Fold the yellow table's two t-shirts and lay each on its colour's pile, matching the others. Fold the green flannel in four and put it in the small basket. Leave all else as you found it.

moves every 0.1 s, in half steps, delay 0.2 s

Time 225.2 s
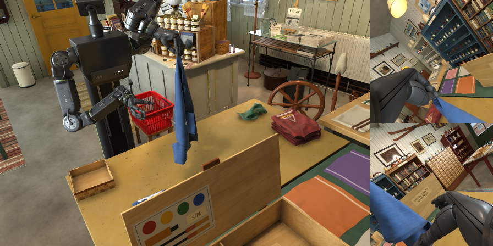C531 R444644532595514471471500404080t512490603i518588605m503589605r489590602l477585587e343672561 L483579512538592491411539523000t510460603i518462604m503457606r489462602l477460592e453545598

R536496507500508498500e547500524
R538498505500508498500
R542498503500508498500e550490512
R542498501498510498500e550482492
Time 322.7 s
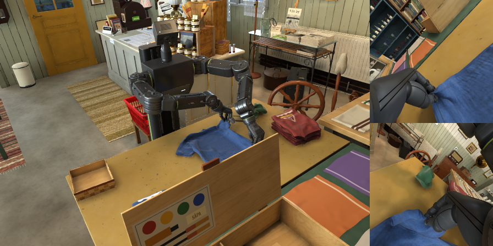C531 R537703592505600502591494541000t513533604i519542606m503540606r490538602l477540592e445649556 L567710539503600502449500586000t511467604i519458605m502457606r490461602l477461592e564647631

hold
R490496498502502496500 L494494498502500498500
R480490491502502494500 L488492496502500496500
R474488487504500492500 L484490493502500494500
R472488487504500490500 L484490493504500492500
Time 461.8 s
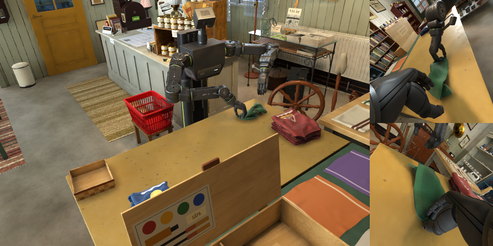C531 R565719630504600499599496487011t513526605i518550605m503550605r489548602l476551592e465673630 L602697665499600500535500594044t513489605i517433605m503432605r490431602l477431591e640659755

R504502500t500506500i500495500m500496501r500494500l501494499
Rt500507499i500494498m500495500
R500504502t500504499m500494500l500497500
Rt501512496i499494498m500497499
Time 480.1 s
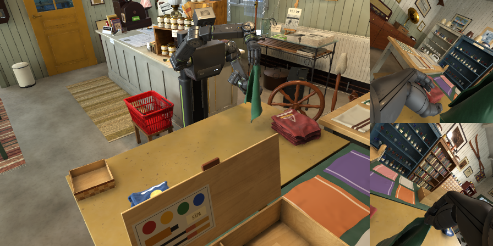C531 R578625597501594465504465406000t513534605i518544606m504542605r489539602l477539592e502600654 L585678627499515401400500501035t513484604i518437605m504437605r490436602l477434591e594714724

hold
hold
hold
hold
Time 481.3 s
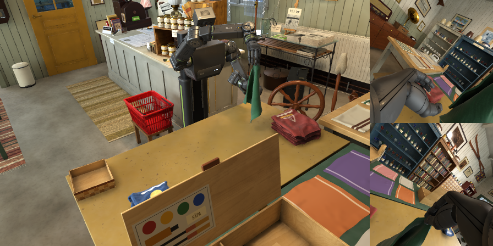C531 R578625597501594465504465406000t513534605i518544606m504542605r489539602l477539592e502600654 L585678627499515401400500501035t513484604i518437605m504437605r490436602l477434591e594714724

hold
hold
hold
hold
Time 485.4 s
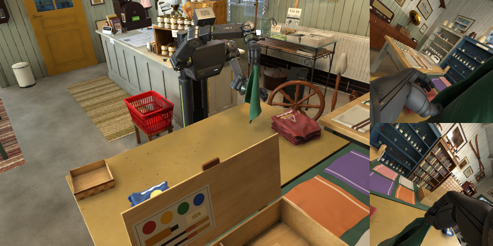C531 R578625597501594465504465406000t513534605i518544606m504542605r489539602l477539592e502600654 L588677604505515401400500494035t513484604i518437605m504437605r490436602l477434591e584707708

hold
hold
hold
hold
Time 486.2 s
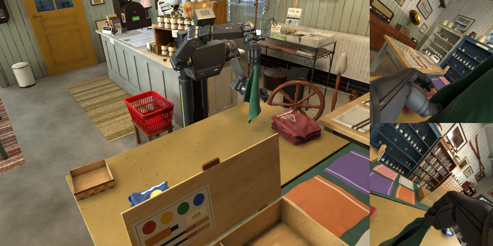C531 R578625597501594465504465406000t513534605i518544606m504542605r489539602l477539592e502600654 L588677603505515401400500495035t513484604i518437605m504437605r490436602l477434591e585706707

hold
L500498502
hold
hold
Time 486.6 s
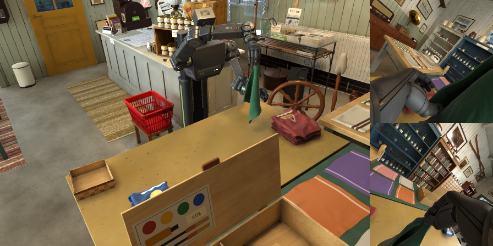C531 R578625597501594465504465406000t513534605i518544606m504542605r489539602l477539592e502600654 L588677603505515401400500495035t513484604i518437605m504437605r490436602l477434591e585706707

hold
hold
hold
hold
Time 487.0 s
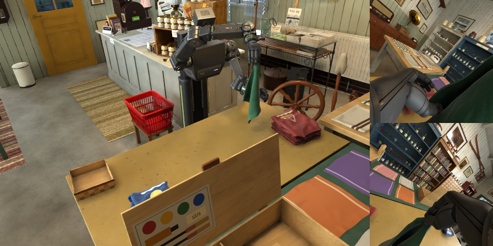C531 R578625597501594465504465406000t513534605i518544606m504542605r489539602l477539592e502600654 L588677603505515401400500495035t513484604i518437605m504437605r490436602l477434591e585706707

hold
hold
hold
hold
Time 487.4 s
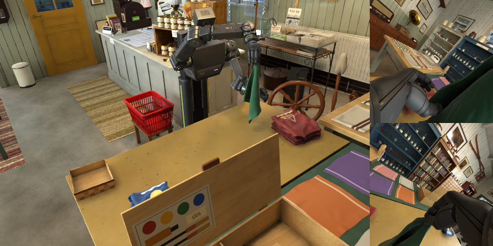C531 R578625597501594465504465406000t513534605i518544606m504542605r489539602l477539592e502600654 L588677603505515401400500495035t513484604i518437605m504437605r490436602l477434591e585706707

hold
hold
hold
hold
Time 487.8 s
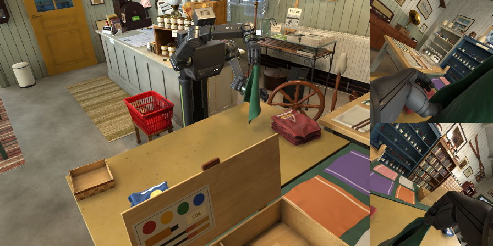C531 R578625597501594465504465406000t513534605i518544606m504542605r489539602l477539592e502600654 L588677603505515401400500495035t513484604i518437605m504437605r490436602l477434591e585706707

hold
Lt500496500i500504500m500505500r500505500l500506500
hold
Lt500496500i500504500m500505500r500505500l500506500
Lt500496500i500504500m500505500r500505500l500505500
Li500504500m500505500r500505500l500505500
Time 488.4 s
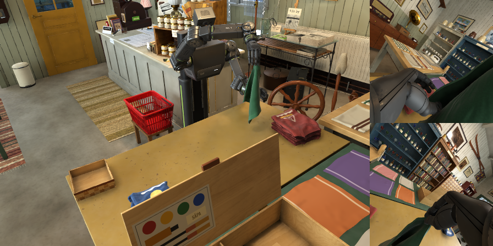C531 R578625597501594465504465406000t513534605i518544606m504542605r489539602l477539592e502600654 L588677603505515401400500495028t513481604i518441605m504441605r490441602l477440591e585706707

Lt500496500i500504500m500505500r500505500l500505500
Lt500496500i500504500m500505500r500505500l500504500
Lt500496500i500504500m500505500r500505500l500504500
Lt500496500i500504500m500506499r500505500l500504500
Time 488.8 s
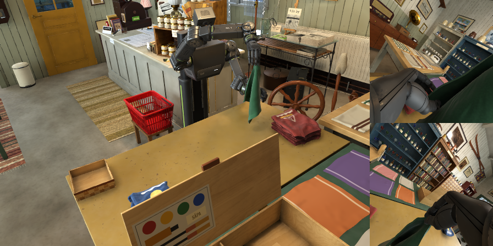C531 R578625597501594465504465406000t513534605i518544606m504542605r489539602l477539592e502600654 L588677603505515401400500495018t513477604i518445605m504447606r490447602l477446591e585706707

Lt500496500i500504500m500506499r500505500l500504500
Lt500496500i500504500m500505500r500505500l500504500
Lt499496500i500504500m500504500r500505500l500504500
Lt499496500i500504500m500504500r500505500l500504500
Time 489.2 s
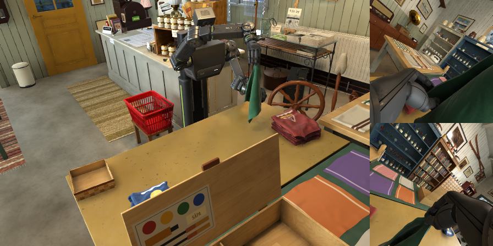C531 R578625597501594465504465406000t513534605i518544606m504542605r489539602l477539592e502600654 L588677603505515401400500495009t513473604i517450605m504454605r490452602l477450591e585706707

Lt500495500i500505500m500505500r500506500l500505500
Lt500494500i500505500m500505500r500505500l500505500
Lt500493499i500506499l501505500
Lt500497499i500507498
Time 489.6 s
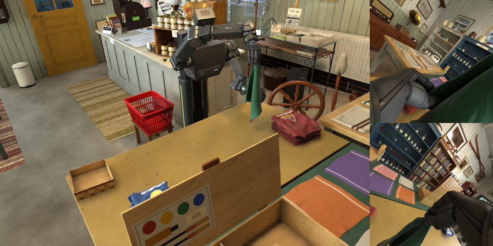C531 R578625597501594465504465406000t513534605i518544606m504542605r489539602l477539592e502600654 L588677603505515401400500495002t512471605i518454606m504458606r489460603l476457592e585706707

Lt501489497i500505498m500504498
Lt503472489i498513495m501509495
Lt505459478i497520490m501512492
Lt507456472i498524487m501514491
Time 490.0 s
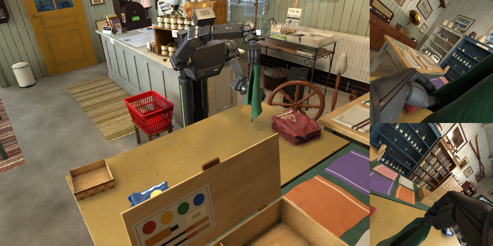C531 R578625597501594465504465406000t513534605i518544606m504542605r489539602l477539592e502600654 L588677603505515401400500495001t512471606i518456606m503459607r489462602l477461592e585706707

hold
Lm501515491
hold
hold
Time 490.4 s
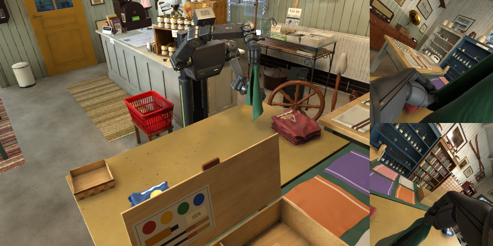C531 R578625597501594465504465406000t513534605i518544606m504542605r489539602l477539592e502600654 L588677603505515401400500495000t511468605i518456606m503458607r489462602l477461592e585706707

hold
hold
hold
hold
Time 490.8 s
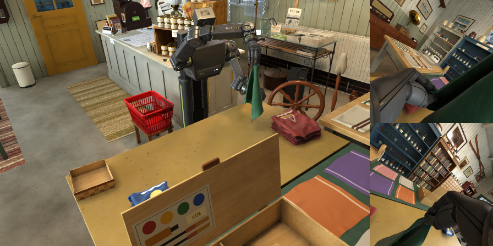C531 R578625597501594465504465406000t513534605i518544606m504542605r489539602l477539592e502600654 L588677603505515401400500495000t511467605i518456606m503458607r489462602l477461592e585706707

hold
hold
hold
hold
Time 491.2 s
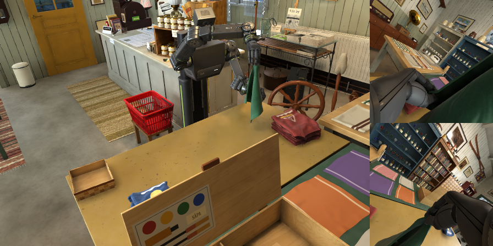C531 R578625597501594465504465406000t513534605i518544606m504542605r489539602l477539592e502600654 L588677603505515401400500495000t511467605i518456606m503458607r489462602l477461592e585706707

hold
hold
hold
hold
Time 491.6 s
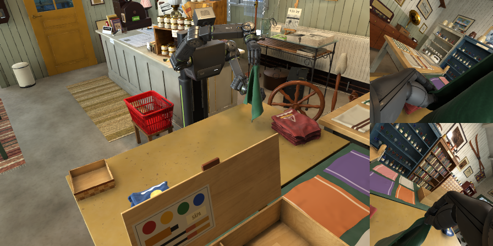C531 R578625597501594465504465406000t513534605i518544606m504542605r489539602l477539592e502600654 L588677603505515401400500495000t511467605i518456606m503458607r489462602l477461592e585706707

hold
hold
hold
R494498502500498500500 L502498504502502496500
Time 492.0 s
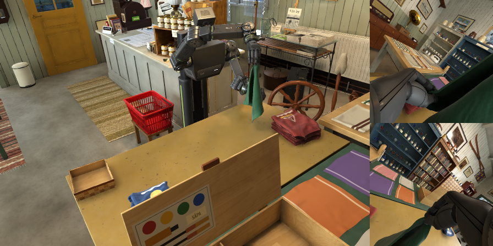C531 R578625597501594465504465406000t513534605i518544606m504542605r489539602l477539592e502600654 L588677603505515401400500495000t511467605i518456606m503458607r489462602l477461592e585706707

R488500500500496500500e488494500 L504496506506504492500
R484500497500494500500e484490501 L504494508508506490500
R484502497500492500500e482490501 L504492510510508488500
R484502497500492502500 L504492510510508488500
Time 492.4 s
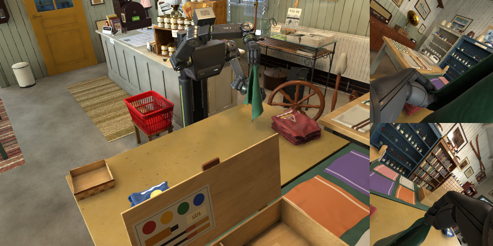C531 R577625597502594465505465406000t513534605i518544606m504542605r489539602l477539592e501599654 L588677604505517402400502496000t511467605i518456606m503458607r490462602l477461592e586706708

R484502497500492502500 L504492510510508488500
R484502497500492502500 L504492508510510488500
R484502497500492500500 L504492508510510488500
R484504497500492500500 L506492508510510488500
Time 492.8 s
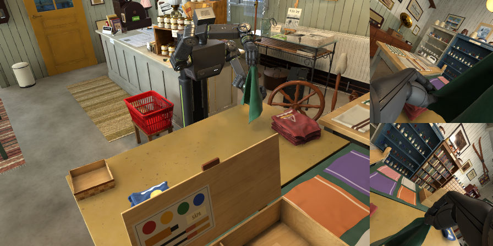C531 R575626596503594465510465407000t513534605i518544606m504542605r489539602l477539592e497597654 L589676605502523403400509501000t510467605i518456606m503458607r490462602l477461592e589706709

R482504497500492502500 L504490510510510486500
R482504495500492502500 L504490510512510486500
R482504497500492502500 L504490508512510486500
R482504497500490500500 L506488508512510486500
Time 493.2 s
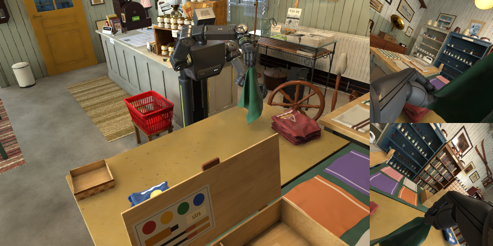C531 R571627595504594466516465408000t513534605i518544606m504542605r489539602l477539592e492597652 L590675607497530405402518509000t510467605i518457606m503458607r490462602l477461592e593705710

R482506497500490502500 L506488508512510486500e532482503
R482506495500490502500 L504488510513512484500
R480506497500490502500 L504488510515512484500
R480506497500490502500 L504488508515512484500
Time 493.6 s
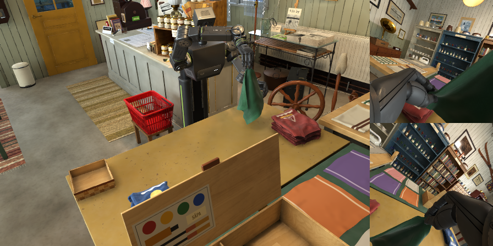C531 R568628594505594466522465409000t513534605i518544606m504542605r489539602l477539592e487597651 L591673608494538408404525516000t510467605i518457606m503458607r490462602l477461592e598702711

R480508497498488502500 L504486508515512484500
R480508497498488502500 L502484508515512482500
R480510495500488500500 L504484510517514483500
R480510497500488500500 L504482510517514483500
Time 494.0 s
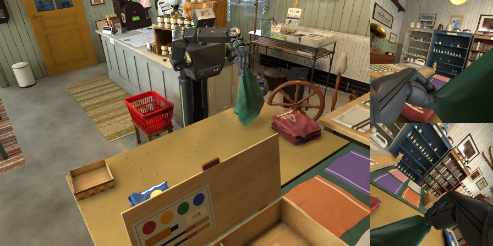C531 R565629593506594465528465411000t513534605i518544606m504542605r489539602l477539592e482598649 L592671609492547412409532526000t510467605i518457606m503458607r490462602l477461592e603699711

R480512497500488502500 L504484510517514483500
R478512497500488502500 L502482508515514482500
R480512497500488502500 L502482508517514481500
R480512497500486502500 L500480508517514481500e528464499
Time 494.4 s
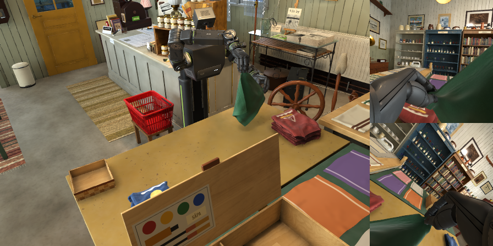C531 R562631592508594466534465413000t513534605i518544606m504542605r489539602l477539592e476599647 L592669610490555417415538536000t510467605i518457606m503458607r490462602l477461592e608695711

R480512497500486502500 L500482508517514481500
R480512497500486502500 L500482508517514483500
R480512497500488502500 L500480508517514483500
R480514497500488502500 L500480508517514483500
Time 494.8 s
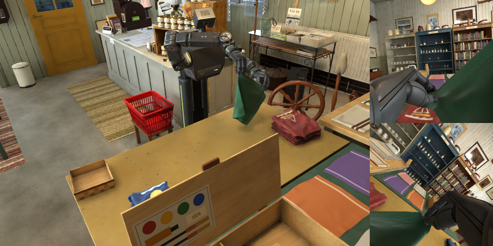C531 R559634591510594466542465416000t513534605i518544606m504542605r489539602l477539592e470601645 L592667612491565424423544547000t510467605i518457606m503458607r490462602l477461592e612689711

R482514499498488502500 L500480508517514481500
R482514499498488502500 L500480506517514481500
R482512499500488502500 L500482506517514483500
R484512499500488502500 L498482506517514483500
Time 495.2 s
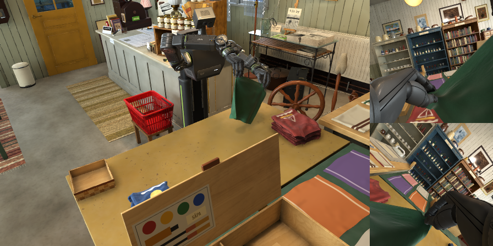C531 R555637590512594467549466420000t513535605i518544606m504542605r489539602l477539592e465603644 L592663613493574433434547559000t510467605i518457606m503458607r490462602l477461592e616683710

R484512499500488502500 L498480506517514483500e520452497
R486512500500488502500 L498480506515512482500e524442499
R484512499500488502500 L498480508515512484500e526438503
R486512500500488502500 L498482506515512484500e522438503
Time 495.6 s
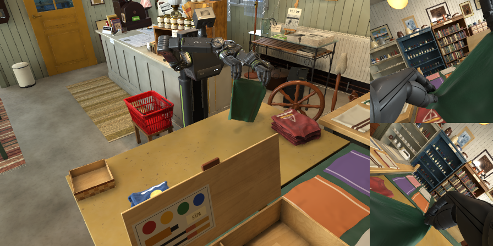C531 R552639590513594468556466424000t513535605i518544606m504542605r489539602l477539592e461606642 L592661614496581442445547569000t511467605i518457606m503458607r490462602l477461592e618677709

R486512500500488502500 L498482506515512484500e520434503
R488512502498490502500 L498482506515512484500e516438503
R488512502498490502500 L496482506515512484500e514438504
R490512502500490502500 L496482504512512486500e506444498
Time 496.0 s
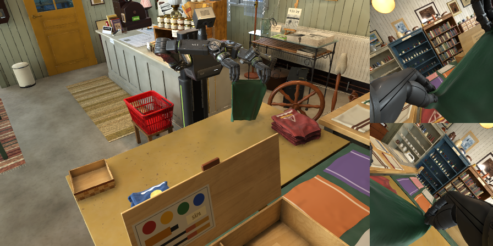C531 R550641590514594469561467428000t513535605i518543606m504542605r489539602l477539592e457608642 L592658615500586448453546576000t511467605i518457606m503458607r490462602l477461592e622665710

R490512502500490502500 L498484504512510486500e506452502
R490512500500490500500 L496486504512510486500e502458498
R490510500498492500500 L496484504512510486500e498460496
R490510502500492502500 L496486504512510488500e496462496
